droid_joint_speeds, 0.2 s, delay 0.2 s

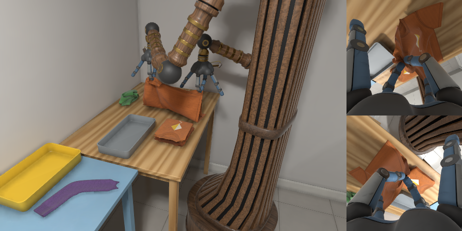R joints -20 -15 -27 126 -7 -112 -59, 292 26 1019, 0 0 -100, -20 98 0, 0, tips 0 -10 174, 129 0 171, 0 8 173, -125 0 173. L joints 50 26 -79 109 27 -111 153, 571 143 1060, 1 0 -100, 42 -91 0, 1, tips 0 11 176, 129 0 171, -1 -9 174, -116 0 177. Torso joints 646. Base. Camera -452 1206 1580, 55 -69 -47, -77 -63 2

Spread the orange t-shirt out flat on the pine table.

[-0.01, 0.01, 0.01, 0.00, 0.01, -0.01, 0.00, 1.00, 0.000, 0.000, 0.000, 0.000, 0.000, 0.000, 0.000, 0.000, 0.000, 0.000, 0.000, 0.000, 0.00, 0.00, 0.00, 0.01, 0.00, -0.01, 0.00, 1.00, 0.000, 0.000, 0.000, 0.000, 0.000, 0.000, 0.000, 0.000, 0.000, 0.000, 0.000, 0.000, 0.093, 0.000, 0.000, 0.00]
